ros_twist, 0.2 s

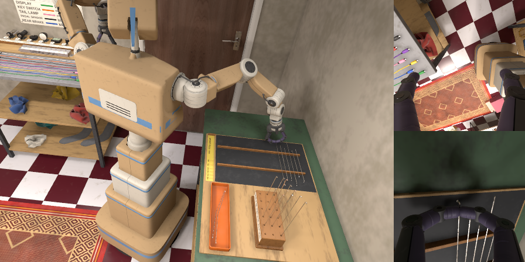R 375 -635 18, 11 -26 -96, 38 -88 28, 0, tips 0 -6 129, 0 6 130. L 348 468 244, 0 0 -100, -1 -100 0, 126, tips 0 75 146, 0 -74 147. Base. Camera -798 -649 1030, 68 28 -68, 46 -88 9

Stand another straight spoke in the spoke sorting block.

right_twist: {linear: {x: -0.007, y: 0.016, z: 0.048}, angular: {x: 0.39, y: 0.18, z: 0.00}}
right_gripper: {position: 0.000}
right_thumb: {thumb_x: 0.000, thumb_y: 0.010, thumb_z: -0.005}
right_index: {index_x: 0.000, index_y: -0.012, index_z: -0.009}
left_twist: {linear: {x: 0.000, y: 0.000, z: 0.000}, angular: {x: 0.00, y: 0.00, z: 0.00}}
left_gripper: {position: 0.126}
left_thumb: {thumb_x: 0.000, thumb_y: 0.000, thumb_z: 0.000}
left_index: {index_x: 0.000, index_y: 0.000, index_z: 0.000}
cmd_vel: {linear: {x: 0.000, y: 0.000}, angular: {z: 0.00}}
